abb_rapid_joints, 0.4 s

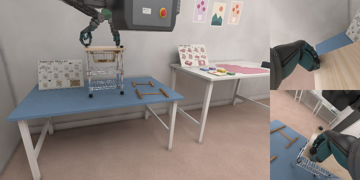R joints 86 6 -97 27 118 -113 -140, 597 -139 444, 0 0 -100, -96 27 0, 38, tips 15 20 124, 24 73 126, 6 73 125, -10 40 66. L joints 105 28 -115 102 86 -104 158, 495 177 456, 0 0 -100, -4 -100 0, 22, tips 16 -26 125, 24 -63 126, 7 -64 125, -10 -43 55. Torso joints 448. Base. Camera -744 534 529, 78 -52 -34, -54 -84 2
T_ROB_R: MoveAbsJ [86.3,5.8,-96.8,27.3,117.6,-112.9,-139.6], vmax, fine, tool0;
T_ROB_R: g_MoveTo 37.9;
T_ROB_R: Set_thumb [15.4,20.3,124.3];
T_ROB_R: Set_index [24.2,73.4,125.6];
T_ROB_R: Set_middle [6.4,73.1,125.2];
T_ROB_R: Set_ring [-9.8,40.0,66.0];
T_ROB_L: MoveAbsJ [105.0,27.9,-115.1,102.5,86.1,-104.4,158.1], vmax, fine, tool0;
T_ROB_L: g_MoveTo 22.2;
T_ROB_L: Set_thumb [15.9,-26.0,124.6];
T_ROB_L: Set_index [24.1,-62.6,125.8];
T_ROB_L: Set_middle [6.8,-63.8,125.0];
T_ROB_L: Set_ring [-10.2,-42.9,55.3];
Set_torso [448.0];
Set_base [0.0,0.0,0.0];

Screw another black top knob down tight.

T_ROB_R: g_MoveTo 37.8;
T_ROB_R: Set_thumb [15.5,20.4,124.3];
T_ROB_R: Set_index [24.3,74.0,125.0];
T_ROB_R: Set_middle [6.6,73.7,125.3];
T_ROB_R: Set_ring [-9.9,40.8,65.4];
T_ROB_L: MoveAbsJ [104.8,27.8,-115.1,102.2,85.8,-104.1,158.0], vmax, fine, tool0;
T_ROB_L: g_MoveTo 6.9;
T_ROB_L: Set_thumb [18.3,-45.1,119.6];
T_ROB_L: Set_index [22.2,-51.8,122.4];
T_ROB_L: Set_middle [7.0,-57.7,123.3];
T_ROB_L: Set_ring [-10.2,-42.9,55.2];
Set_base [0.0,-0.1,0.0];
